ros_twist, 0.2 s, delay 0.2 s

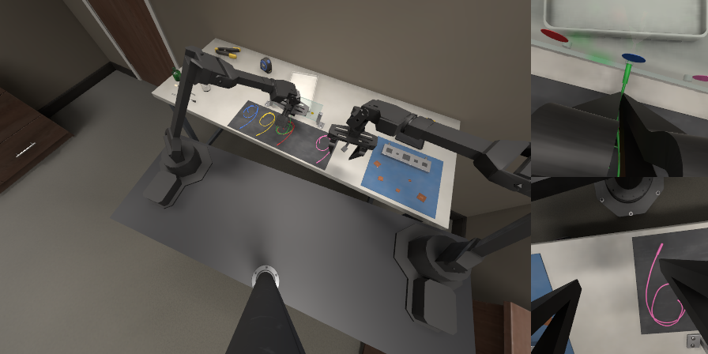R 286 -101 122, -5 -2 -100, -2 100 -2, 66. L 490 149 32, 40 -2 -92, -9 -100 -2, 1. Camera -151 23 682, 39 16 -91, 38 -92 0

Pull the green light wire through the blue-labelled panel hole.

right_twist: {linear: {x: 0.000, y: 0.000, z: 0.000}, angular: {x: 0.00, y: 0.00, z: 0.00}}
right_gripper: {position: 0.066}
left_twist: {linear: {x: 0.002, y: 0.001, z: 0.000}, angular: {x: 0.00, y: 0.00, z: 0.00}}
left_gripper: {position: 0.000}
